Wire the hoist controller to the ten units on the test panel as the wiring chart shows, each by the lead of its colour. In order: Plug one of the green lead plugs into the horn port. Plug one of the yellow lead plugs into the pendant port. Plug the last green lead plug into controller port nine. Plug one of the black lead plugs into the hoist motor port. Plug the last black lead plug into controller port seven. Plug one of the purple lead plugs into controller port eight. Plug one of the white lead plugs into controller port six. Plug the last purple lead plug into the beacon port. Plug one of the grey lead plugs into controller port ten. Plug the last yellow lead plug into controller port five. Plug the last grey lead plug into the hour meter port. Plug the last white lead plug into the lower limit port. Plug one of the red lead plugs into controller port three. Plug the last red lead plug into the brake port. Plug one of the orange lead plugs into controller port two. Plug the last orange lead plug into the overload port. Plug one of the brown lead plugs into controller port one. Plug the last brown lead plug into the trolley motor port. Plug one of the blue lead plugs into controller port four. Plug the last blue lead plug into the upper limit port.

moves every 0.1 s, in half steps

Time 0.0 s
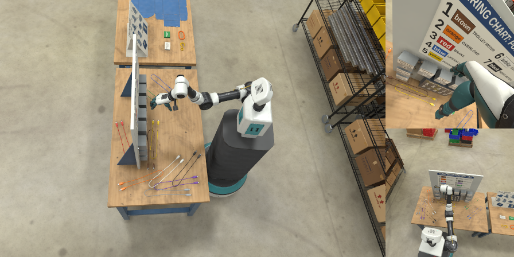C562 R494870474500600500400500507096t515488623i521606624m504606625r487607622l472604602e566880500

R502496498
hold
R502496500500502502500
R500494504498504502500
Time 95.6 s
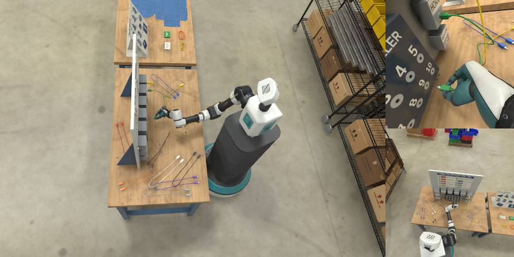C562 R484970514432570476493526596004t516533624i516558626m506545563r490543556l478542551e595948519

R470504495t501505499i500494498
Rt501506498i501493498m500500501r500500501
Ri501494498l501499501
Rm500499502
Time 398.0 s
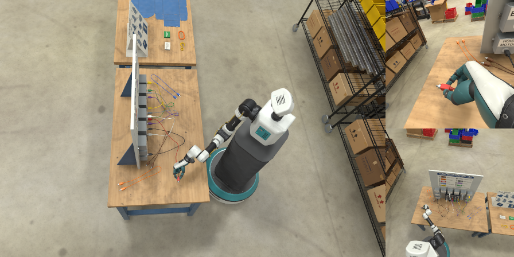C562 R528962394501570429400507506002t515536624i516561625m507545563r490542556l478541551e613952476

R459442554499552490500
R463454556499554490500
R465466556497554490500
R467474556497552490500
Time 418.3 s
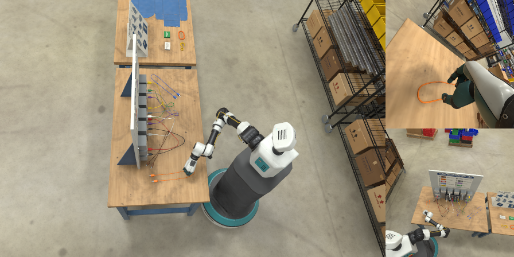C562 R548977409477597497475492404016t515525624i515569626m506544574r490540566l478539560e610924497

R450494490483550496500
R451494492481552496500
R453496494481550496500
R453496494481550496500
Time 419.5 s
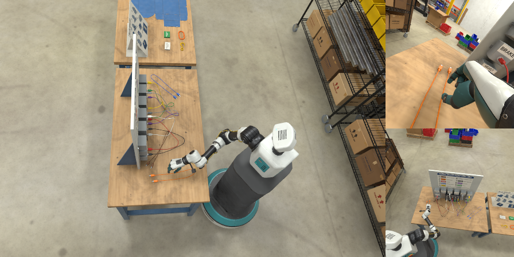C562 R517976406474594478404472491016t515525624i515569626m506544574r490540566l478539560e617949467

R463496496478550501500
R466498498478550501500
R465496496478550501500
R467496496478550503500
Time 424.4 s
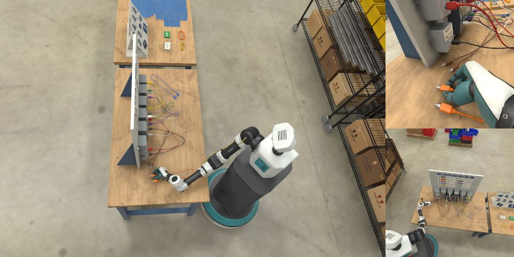C562 R486988403431572490485500599003t515533624i516557625m506544567r491540559l479540554e594943417

R502454500
R503428508502500502500m500500497l500501498
R509412521507502505500m500500497r499501499
R516404532509504507500
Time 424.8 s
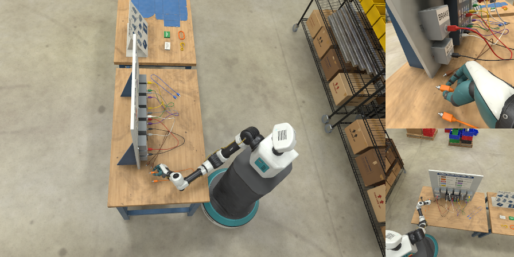C562 R487973406429570492486497599003t515533624i516557625m507544563r490541557l479541552e595944420

R521398542511504509500
R524402551513502510500m500501500r500501499l500501499
R529404559515502510500
R534412564515502510500
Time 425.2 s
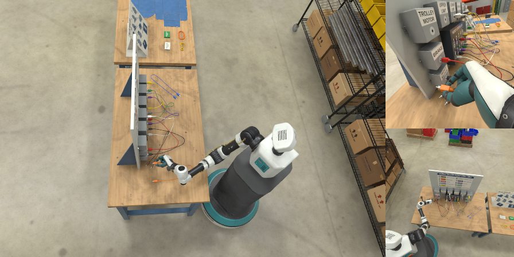C562 R491955415425567499488489599004t515533624i516557625m507545563r490542556l478542551e597947428

R539420570515502510500
R540434582515502508500
R539448592517502506500
R532464599519502504500
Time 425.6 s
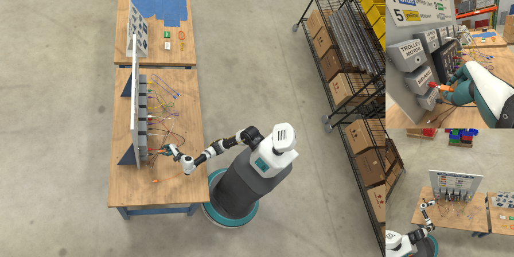C562 R499941433422562506490477597004t515533624i516557625m507545563r490542556l478542551e600948446

R525480606520504502500
R515496607520504500500
R509506610520506498500
R505512608520506496500t503515495i502486495r500501500
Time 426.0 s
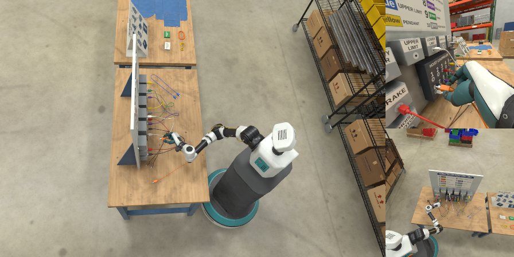C562 R502941459422560518492462592004t515533624i516557625m507545563r490542556l478542551e601940474

R501516607519506494500
R499522605517508494500
R496528603513508492500
R483530593511506493500
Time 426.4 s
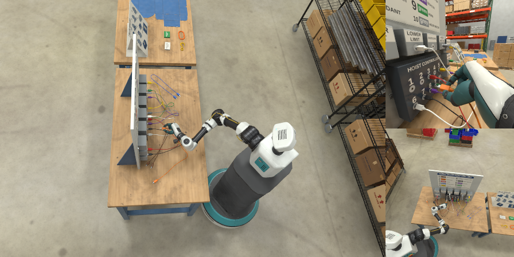C562 R502947481426561528494452588004t516533624i516558626m507545563r490543556l478542551e600922494

R464526569507504495500
R449522542504502498500
R437514516
R436508500
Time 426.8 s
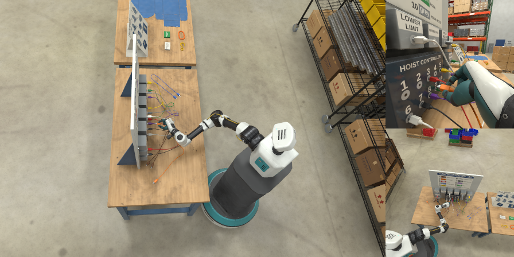C562 R490951490428562531494450587004t516533624i516558626m507545563r490543556l478542551e597923492

R439504493
R455502493
R479498492
R495496495
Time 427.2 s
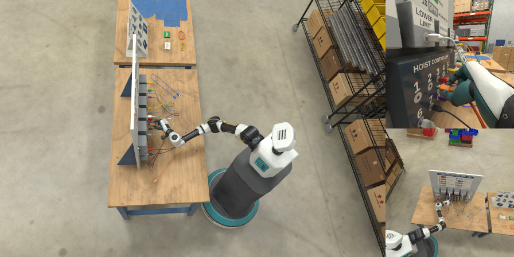C562 R482952489428562531494450586004t516533624i516558626m507545563r490543556l478542551e593929482

R502496496500500500500t501514496
hold
hold
hold
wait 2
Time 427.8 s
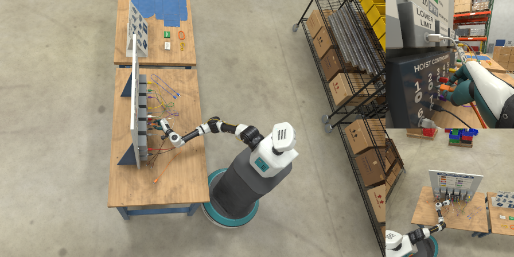C562 R482952489428562531494450586004t516533624i516558626m507545563r490543556l478542551e593929482

R502496498
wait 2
R496498497
R491498495500500498500
R489498493
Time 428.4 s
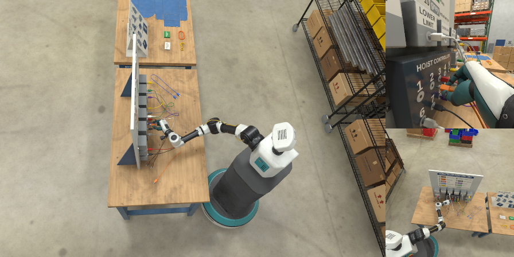C562 R481953489429563531494450587004t516533624i516558626m507545563r490543556l478542551e592930480

R489496495500500498500
R492496497
R494496499
R496496498
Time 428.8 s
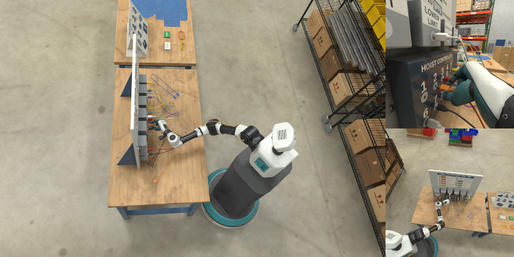C562 R479953488429563531494450587004t516533624i516558626m507545563r490543556l478542551e591930478

R494496499
R494496497
R494496497
hold
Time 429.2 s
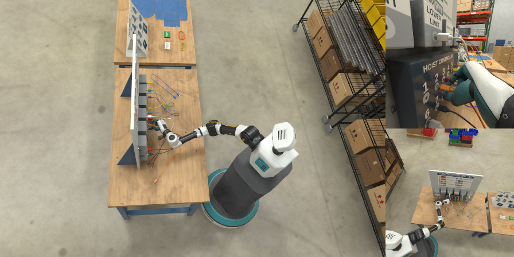C562 R478952488429563531494450587004t515533624i516558626m507545563r490543556l478542551e590931476

hold
R498498496
hold
R498496496500500500500
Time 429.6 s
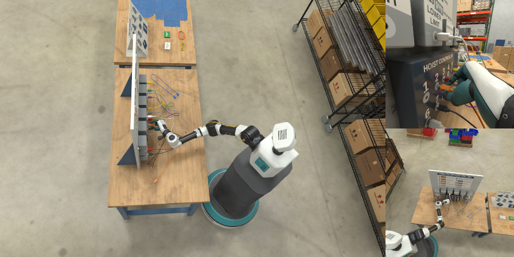C562 R478953488429563531494450587004t515533624i516558626m507545563r490543556l478542551e590931476

hold
hold
R494498497t501517494i503482493l500500501
R489498493t503528488i506472486r500500501
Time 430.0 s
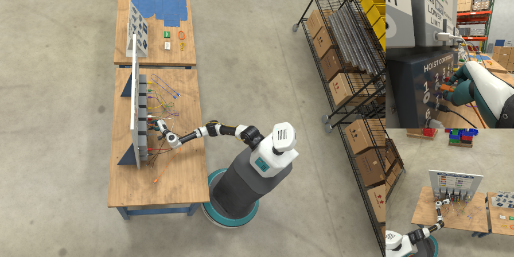C562 R477953488429564531494450587003t515534624i516558626m507545563r490543556l478542551e589931475

R485498492t504534483i507466481
R483498492t505534484i507465481r499500500
R483500490
R480502488r500500499l501500499
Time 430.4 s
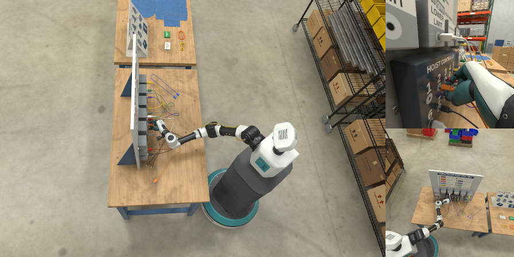C562 R476952488429563532494450587002t514535623i516558626m507545563r489543557l478542552e588931472

R481504490
R483502490i508463479
hold
R485502490
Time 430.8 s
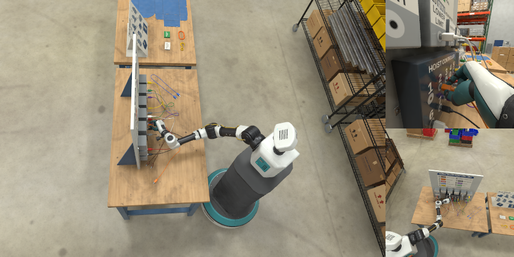C562 R475953488430563532495450587001t513536623i516559626m507545563r490543556l478542551e587932470

R491500493
R498498496
R504498498
R508496499
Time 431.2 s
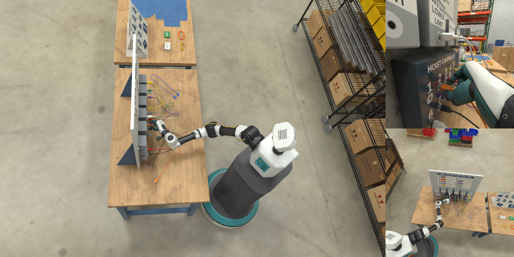C562 R476953488429563532494450587002t514536623i516559626m507545563r490543556l478542551e588931473

R508496497
hold
hold
R504494498500500500500 B500500500
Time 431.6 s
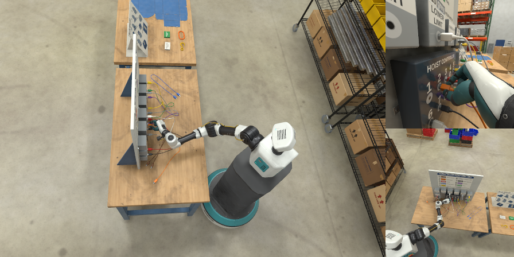C562 R476953488429563531494450587002t515535624i516559626m507545563r490543556l478542551e588931474

hold
Rt503533484i508464480
hold
Rt502528488i506468484
Rt501512496i503486495
Rt500499500i500501500
Rt500497500i499503500
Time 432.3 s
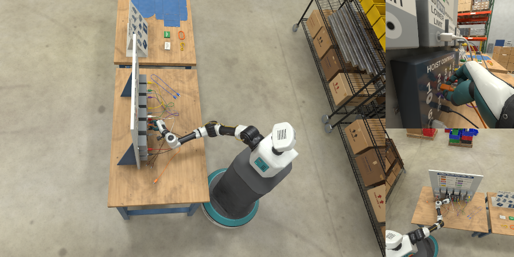C562 R476953488429563531494450587005t515534624i516561626m507545563r490543556l478542551e588931474

Rt500496500i499504500
Rt500490500i499509499m500498503r500498503l500499503
Rt500493500m500499503r500497504
Ri500504499m500499507r500498506l501498506
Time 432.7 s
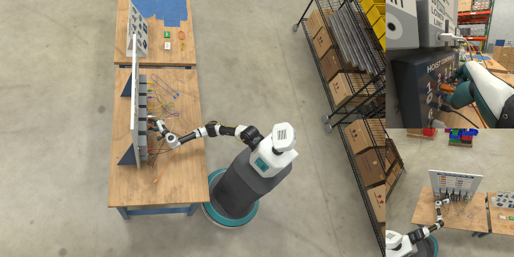C562 R476952487429563531494450587016t515525624i515569625m507544566r490540559l478541553e588931474

Rm500500505l500499503
Ri500499500m500498504
Rm500499503r500500502l500500502
Rm500500502r500500502
Rt500500501m500500502r500500502
R504496500m499501502r500500502l500500502
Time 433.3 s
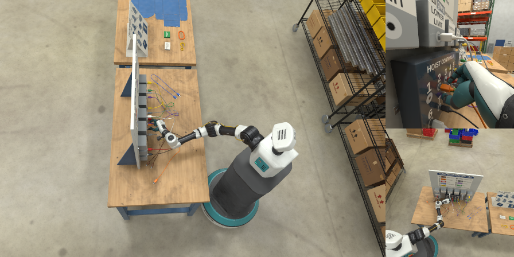C562 R476952488429563531494450587016t515525624i515569625m507542573r490540565l478540558e588931474

R520488498
R541478493
R555472491
R564476492
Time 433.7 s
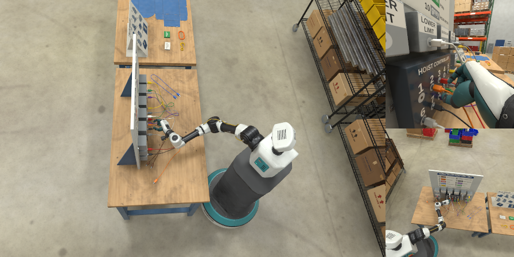C562 R484949486429563531494450587016t515525625i515569625m506543574r490540566l478540559e592929482

R568476492
R567478490
R556480461498492498500
R542482427493484495500
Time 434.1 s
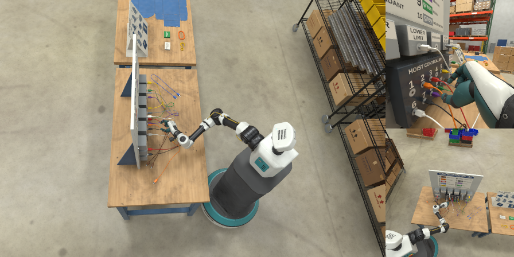C562 R497945481428564528490451587016t515525625i515569625m506543574r490540566l478540559e597920494

R524490400489478493500
R513498388487472491500
R506508384483468492500
R505512387483468492500
